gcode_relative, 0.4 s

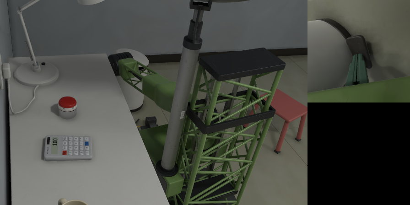R 1086 -44 37, 15 -52 -84, -9 84 -54, 0. Base. Camera -909 822 1650, 69 -43 -58, -44 -89 12

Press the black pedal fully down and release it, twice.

G91 G1 X1.0 Y-0.6 Z-12.5 A0.0 B0.0 C0.0 S0.3
